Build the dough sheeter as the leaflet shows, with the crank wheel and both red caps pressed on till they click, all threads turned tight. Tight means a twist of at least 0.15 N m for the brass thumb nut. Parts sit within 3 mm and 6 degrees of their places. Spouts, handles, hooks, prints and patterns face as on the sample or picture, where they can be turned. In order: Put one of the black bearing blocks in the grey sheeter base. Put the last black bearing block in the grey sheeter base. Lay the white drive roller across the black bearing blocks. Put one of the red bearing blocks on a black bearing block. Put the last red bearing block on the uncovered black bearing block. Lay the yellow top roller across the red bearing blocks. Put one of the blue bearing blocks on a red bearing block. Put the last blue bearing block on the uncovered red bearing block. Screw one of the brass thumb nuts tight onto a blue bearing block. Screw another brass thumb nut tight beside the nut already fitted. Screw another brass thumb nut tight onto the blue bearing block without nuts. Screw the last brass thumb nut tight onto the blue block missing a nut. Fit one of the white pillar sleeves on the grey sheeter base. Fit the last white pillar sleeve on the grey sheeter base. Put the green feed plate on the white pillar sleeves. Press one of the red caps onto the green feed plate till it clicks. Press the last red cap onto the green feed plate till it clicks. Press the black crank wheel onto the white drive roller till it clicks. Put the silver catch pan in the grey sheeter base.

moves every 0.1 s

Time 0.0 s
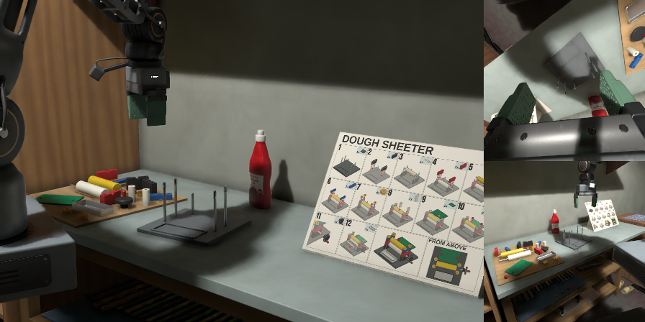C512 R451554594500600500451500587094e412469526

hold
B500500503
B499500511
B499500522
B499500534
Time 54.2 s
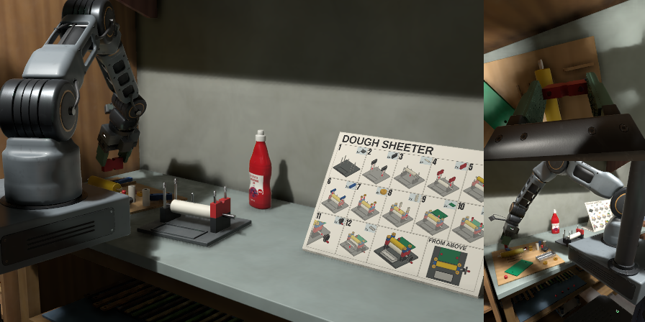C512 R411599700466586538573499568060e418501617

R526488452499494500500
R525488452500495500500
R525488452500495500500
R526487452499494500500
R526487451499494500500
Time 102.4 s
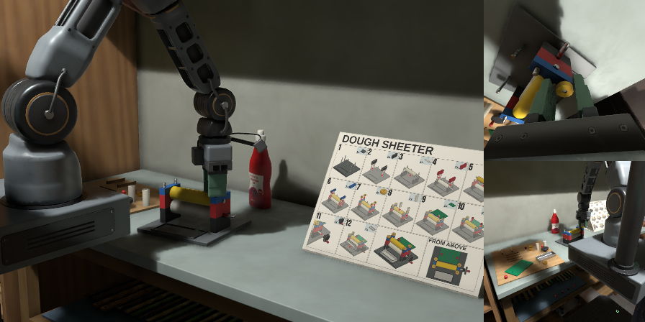C512 R486594599500600501529500404024e443475573

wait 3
R500500500500500500492
hold
hold
R500500500500522500500
R500500500500544500500
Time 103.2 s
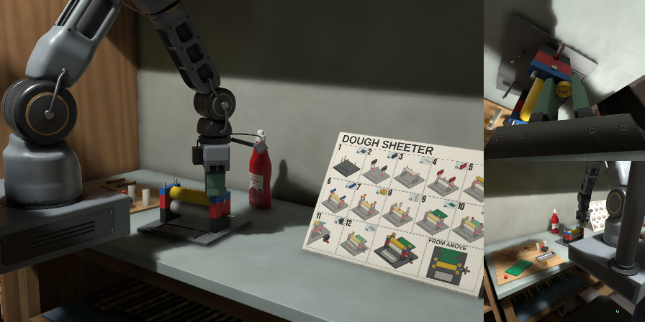C512 R486595599500600501507501400022e443475573

R500500501500551500500
R500500501500551500500
R500500501500552500500
R500500501500553500500
R500500501500552500500
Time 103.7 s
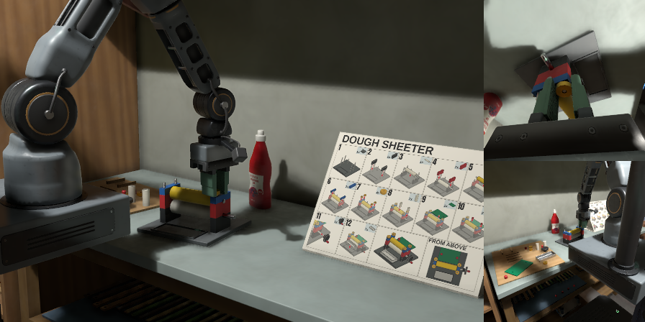C512 R486595599501600500422501438022e443475573

R500500501500552501500
R500500501500552501500
R500500501500552500500
R501500501500552500500
R501500501500553500500
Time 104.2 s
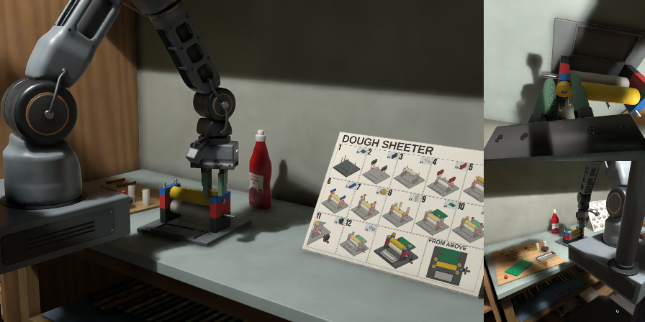C512 R486595599501600500404501530022e443475573

R501500501501553500500
R501500501501552500500
R501500501501552500500
R501500501501552500500
R501500501501552500500
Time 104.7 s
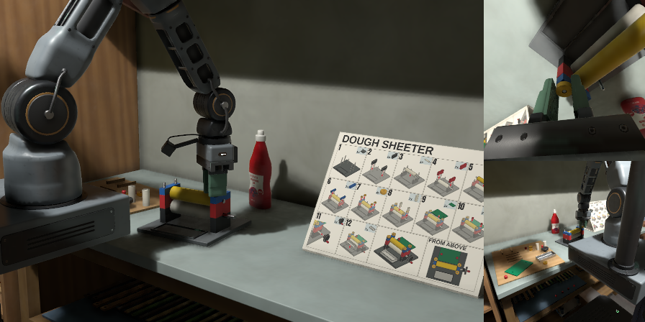C512 R486595599501600500471500596022e443475573

R501500500501552500500
R501500500501552500500
R501500500501552500500
R501500500501553500500
R501500500501553500500
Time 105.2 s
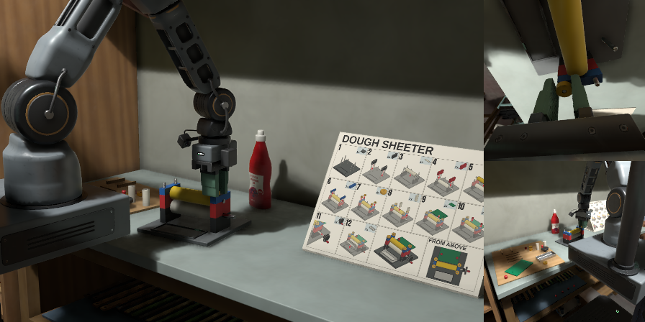C512 R486595599500600500556500583022e443475573

R500500500501552500500
R500500500500552500500
R500500500500552500500
R500500500500552500500
R500500500500552500500
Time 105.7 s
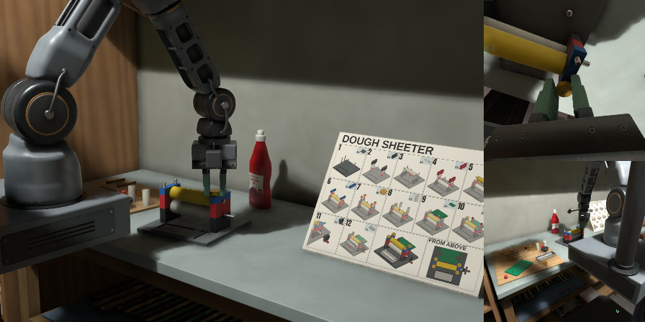C512 R486595599501600500600499491022e443475573

R500500500500552500500
R500500500500552500500
R500500500500549500510
R500500500500531500508
hold
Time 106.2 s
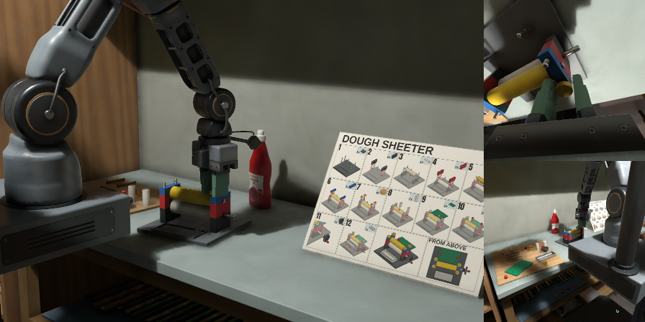C512 R486595599501600500566500425031e443475573

hold
R500500500500496500500
R500500500500478500500
R500500500500459500500
R500500500500450500500
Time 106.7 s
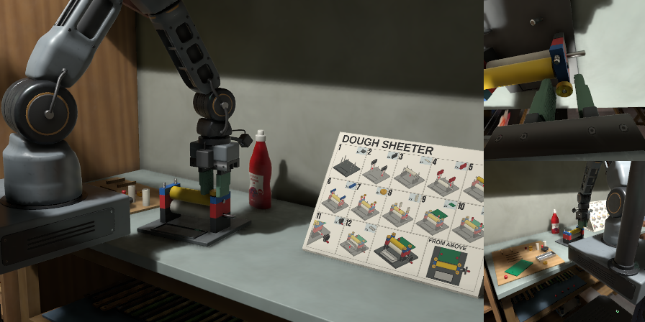C512 R486595599501600500590499457030e443475573

R500500500500448500500
R501500500500448500500
R501500500500448500500
R500500500500448500500
R500500500500448500500
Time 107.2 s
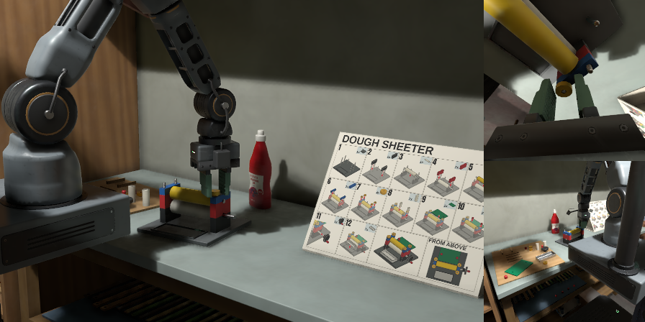C512 R486595599501600500586499551030e443475573

R500500500500448500500
R500500500500448500500
R500500500500448500500
R500500500500448500500
R500500500500448500500
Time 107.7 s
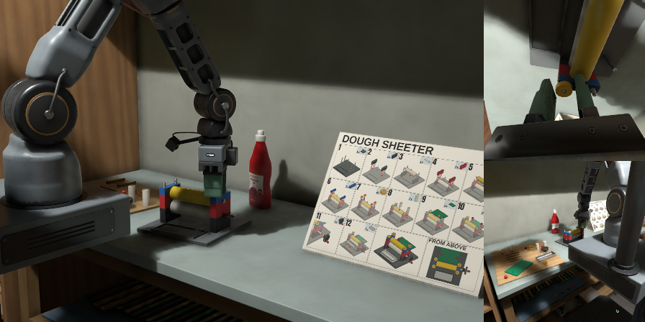C512 R486595599500600500506500600030e444475573

R500500500500448500500
R500500500500448500500
R500500500500448500500
R500500500500448499500
R500500500500448499500
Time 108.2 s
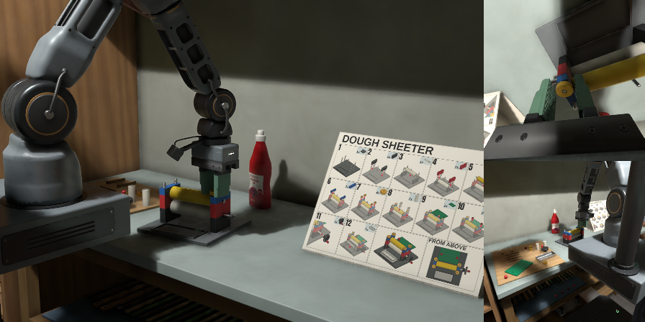C512 R486595599501600500421500561030e444475573

R500499501500448500500
R500499501500448500500
R500500500500448500500
R500500499500448500500
R500500500500448500500
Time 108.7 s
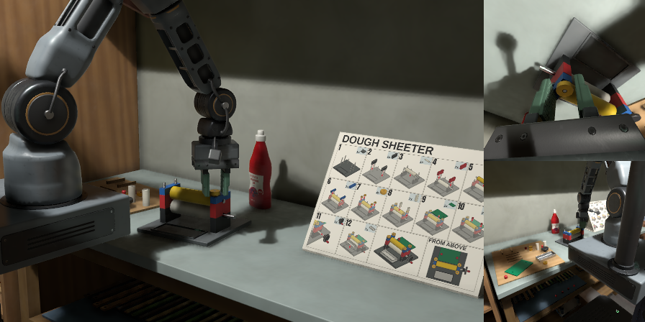C512 R486595599500600501405500468030e444475573

R500500500500448499500
R500500500500448499500
R500500500500448500500
R500500500500448500500
R500500500500448500500
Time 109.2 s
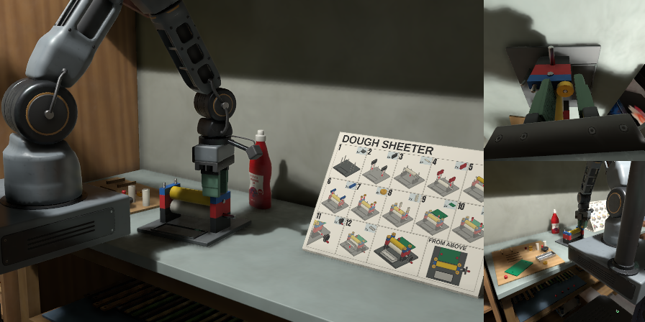C512 R486595599500600500473500404030e443475573

R500500499500448499500
R500500500500451499500
R500500500500469500500
hold
hold
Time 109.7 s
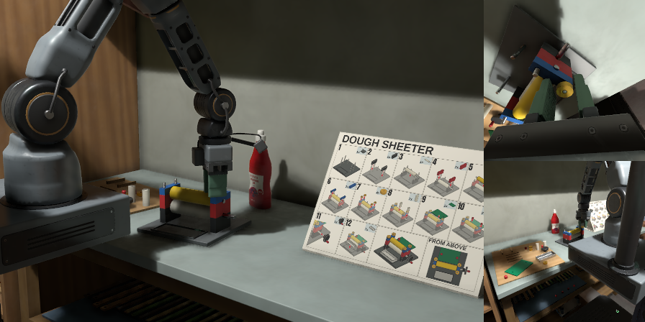C512 R486595599500600500529500404030e443475573

R500500500500500500485
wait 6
R500500500500500500493
R500500500500500500504
hold
hold
hold
hold
hold
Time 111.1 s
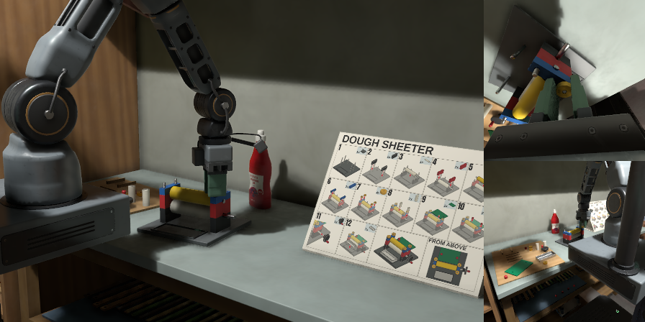C512 R486595599500600500529500404020e443475573

R500500500500522500500
R500500500500544500500
R500500500500551500500
R500500501500552500500
R500500501500552500500
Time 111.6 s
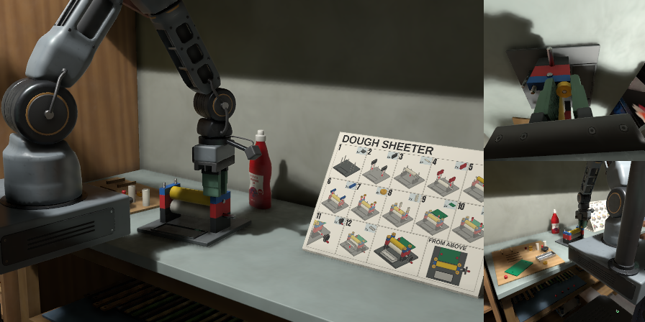C512 R486595599501600500460500408020e443475573

R500500501500552500500
R500500501500552500500
R500500501500552500500
R500500501500552500500
R500500501501552500500
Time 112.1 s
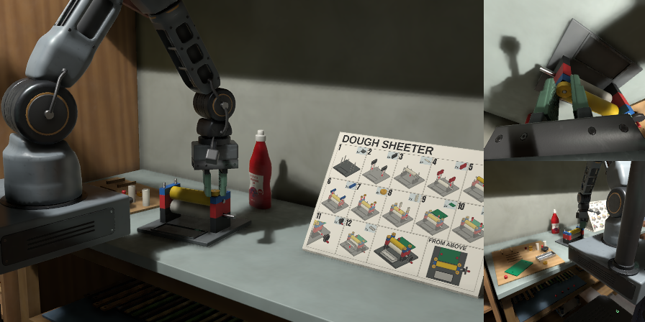C512 R486595599501600500402501482020e443475573

R500500501501552500500
R501500501500552500500
R501500501500552501500
R501500501501552500500
R501500501501553500500
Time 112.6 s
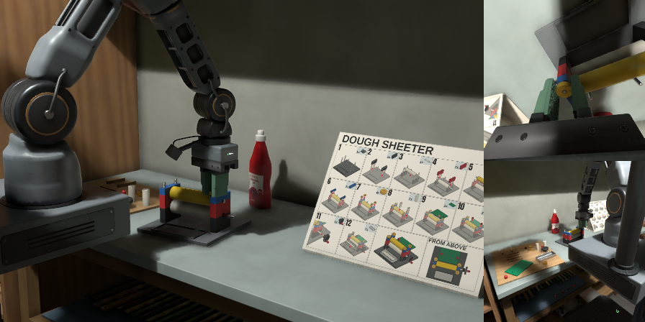C512 R486595599500600500437500577020e443475573

R501500501501553500500
R501500501500552500500
R501500501500552500500
R501500501500552500500
R501500500501552500500
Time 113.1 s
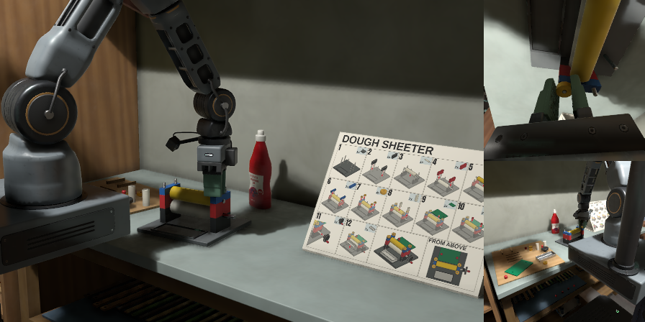C512 R486595599500600500529500596020e444476573

R501500500501552500500
R501500500500552500500
R501500500500552500500
R501500500500552500500
R501500500500552500500
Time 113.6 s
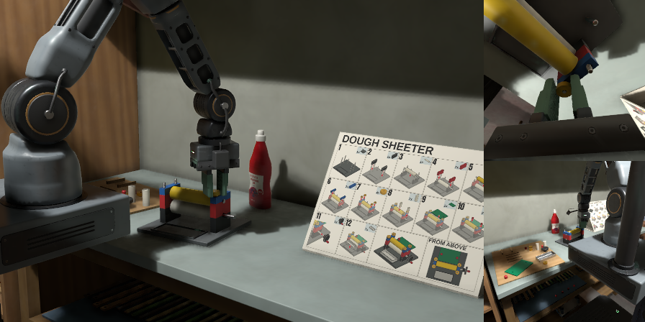C512 R486595599500600500592500539020e444475573

R501500500500552500500
R500500500500552500500
R500500500500552500500
R500500500500552500500
R500500500500549500510
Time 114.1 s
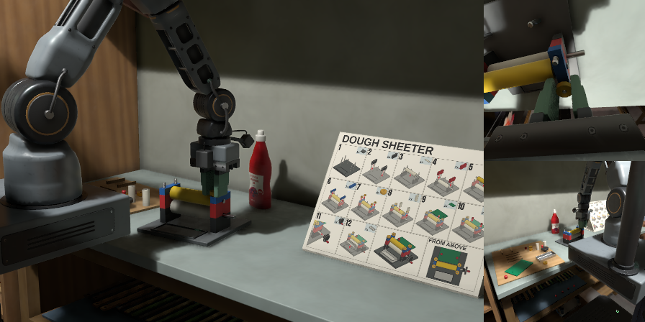C512 R486595599501600500578500438020e443475573

R500500500500531500500
hold
hold
hold
hold
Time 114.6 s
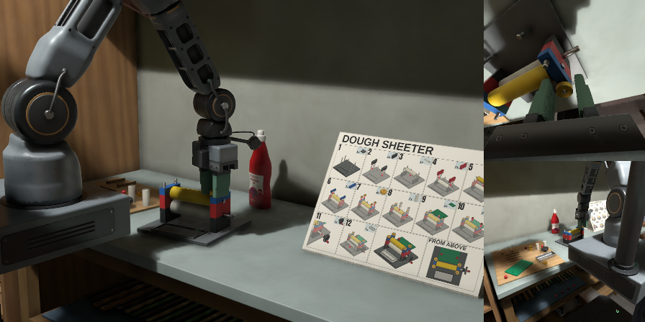C512 R486595599501600500566500425030e443476573

R500500500500496500500
R500500500500478500500
R500500500500459500500
R500500499500449500500
R500500499500447500500
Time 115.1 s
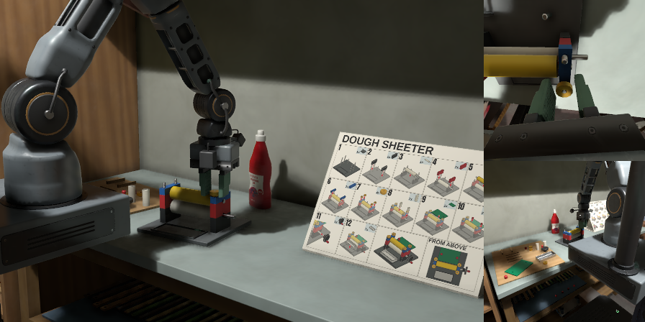C512 R486595599501600500597499477030e444475573

R500500500500447500500
R500500500500447500500
R500500500500447500500
R500500500500447500500
R501500500500447500500
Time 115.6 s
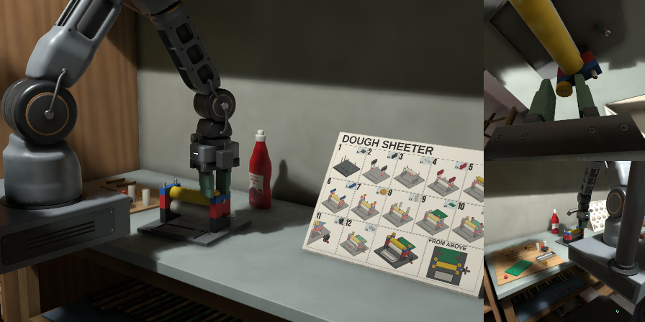C512 R486595599500600500573499569030e444475573

R501500500500447500500
R500500500500447500500
R500500501500447500500
R500500501500447500500
R500500500500447499500
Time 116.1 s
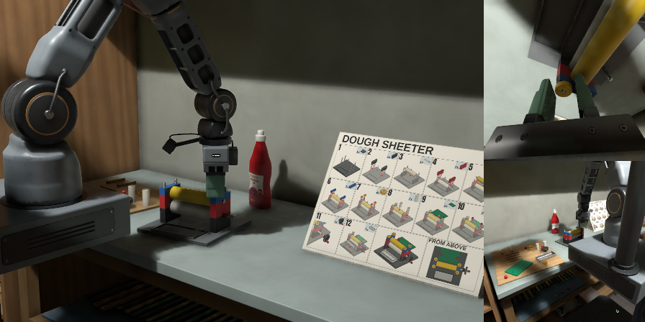C512 R486595599500600500482500598030e444476573

R500499500500447499500
R500499500500447500500
R500500500500448500500
R500501500500448500500
R500500500500447500500
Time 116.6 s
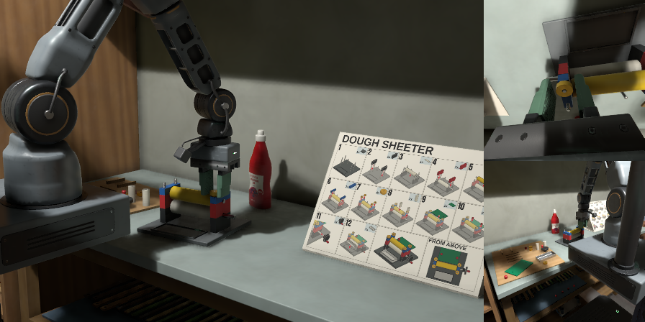C512 R486595599500600501408500539030e444476573

R500500500500447500500
R500500500500447499500
R500500500500447499500
R500500500500447500500
R499500500500447500500
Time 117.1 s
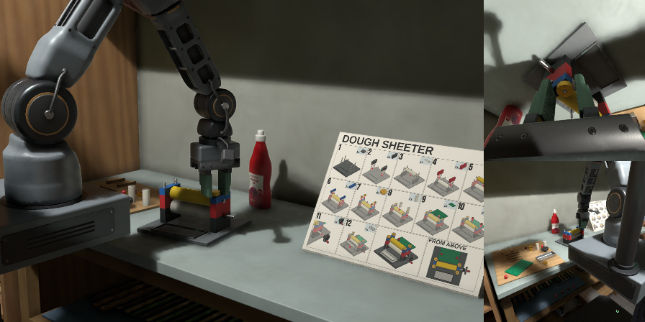C512 R486595599500600500417500444030e444476573

R500500500500447500500
R500499500500447499500
R500500499500447499500
R500500499500448500500
R500500500500448500500
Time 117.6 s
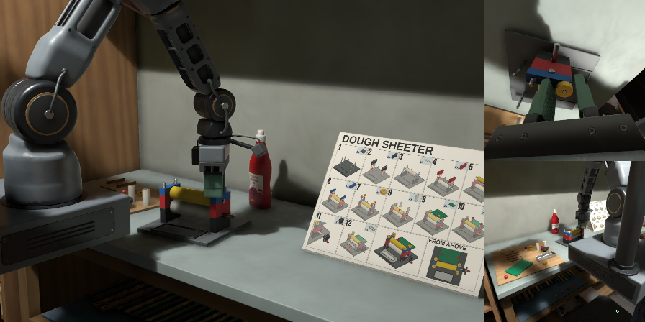C512 R486595599500600500501500400030e444475573

R500500500500451500500
R500500500500469500500
R500500500500489500500
R500500500500498500500
R500500500500500500484
hold
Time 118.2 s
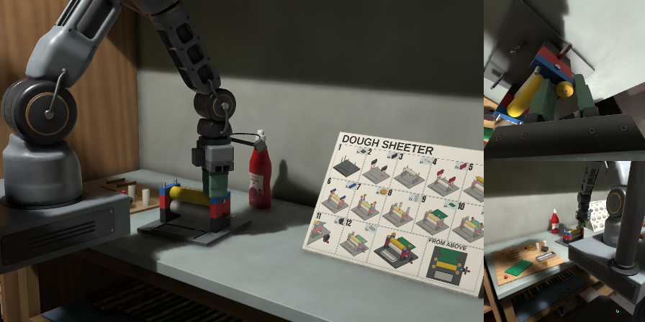C512 R486595599500600500538500408030e444476573

hold
hold
hold
hold
R500500500500504500500
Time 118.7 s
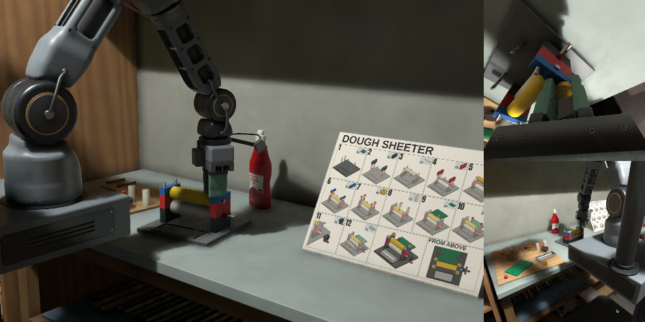C512 R486595599500600500538500407022e444476573

R500500500500522500492
R500500500500543500500
R500500500500553500500
R500500501500555500500
R500500501500554500500
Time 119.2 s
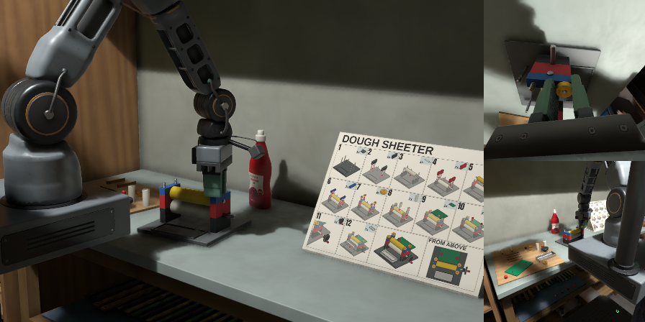C512 R486595599501600500465501406022e444476573

R500500501500551500500
R500500501500532500500
R500500501500512500500
hold
hold
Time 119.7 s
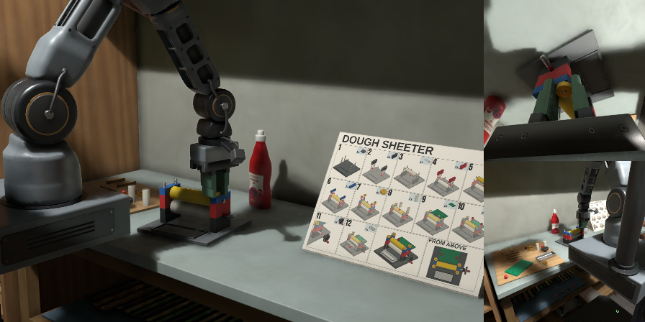C512 R486595599501600500425501434022e444475573

R500500501500521501500
R500500501500543501500
R500500501500551500500
R500500501500551500500
R500500501500552500500
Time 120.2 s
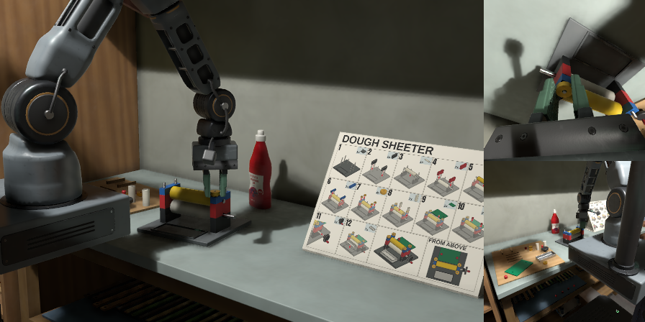C512 R486595599501600500400501497022e444476573

R501500501500549500500
R501500501500531500500
hold
hold
R501500501501500500500
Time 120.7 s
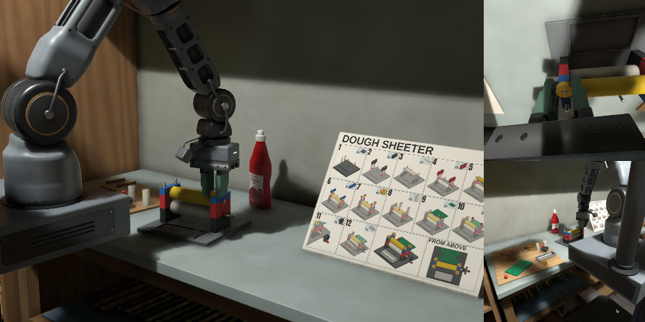C512 R486595599501600500410501543022e444476573

hold
hold
R501500501500521500500
R501500501500542500500
R501500501501551500500
